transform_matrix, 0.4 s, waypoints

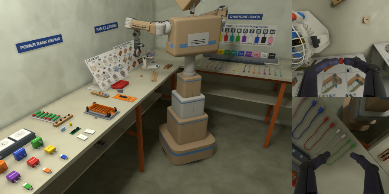R 310 -279 1047, 0 0 -100, 1 100 0, 52, tips 0 -35 146, 0 34 147. L 403 396 1003, 1 0 -100, -68 73 -1, 10, tips 0 15 129, 0 -11 130. Base. Camera -1621 878 1587, 86 -23 -46, -28 -96 -4
right matrix: -1.000 0.010 -0.003 0.310 0.010 1.000 -0.004 -0.279 0.003 -0.004 -1.000 1.047; gripper: 0.052; thumb: 0.000 -0.035 0.146; index: 0.000 0.034 0.147
left matrix: -0.734 -0.679 0.008 0.403 -0.679 0.734 -0.003 0.396 -0.004 -0.008 -1.000 1.003; gripper: 0.010; thumb: 0.000 0.015 0.129; index: 0.000 -0.011 0.130
base: 0.000 0.000 0.000

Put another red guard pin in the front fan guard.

right matrix: -1.000 0.010 -0.002 0.310 0.010 1.000 -0.003 -0.279 0.002 -0.003 -1.000 1.047; thumb: 0.000 -0.034 0.146
left matrix: -0.528 -0.849 0.000 0.429 -0.849 0.528 -0.001 0.314 0.001 0.000 -1.000 1.061; gripper: 0.000; thumb: 0.000 0.012 0.128; index: 0.000 -0.006 0.128
